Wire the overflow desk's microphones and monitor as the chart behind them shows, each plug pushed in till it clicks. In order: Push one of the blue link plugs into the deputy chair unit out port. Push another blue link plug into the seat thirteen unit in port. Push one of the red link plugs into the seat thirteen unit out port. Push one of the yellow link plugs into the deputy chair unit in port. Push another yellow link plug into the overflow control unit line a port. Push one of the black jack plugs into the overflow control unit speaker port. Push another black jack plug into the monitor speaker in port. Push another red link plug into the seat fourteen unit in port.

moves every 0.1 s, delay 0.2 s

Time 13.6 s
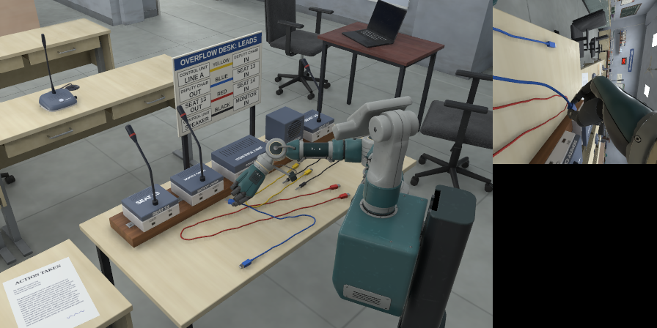C533 R491752583442579520468500405003t515535624i516559625m507545563r490542556l478542551e603703585

R498499518500520501500
R496498521500520501500
R493499523500519500500
R487500525501515500500
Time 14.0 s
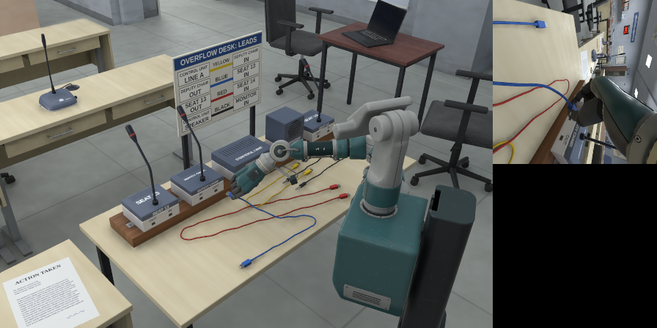C533 R491752591450579535443500418003t515535624i516559625m507545563r490542556l478542551e606700586

R482501526501511500500
R481502523
R484500517500502500500
R491499508
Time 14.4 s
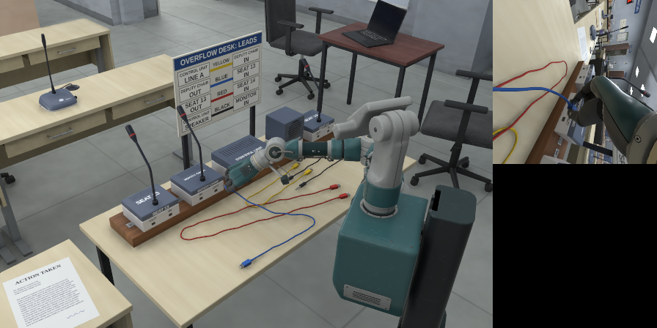C533 R485752603458579544428501431003t515535624i516559625m507545563r490542556l478542551e602702586

R498499502
hold
hold
hold
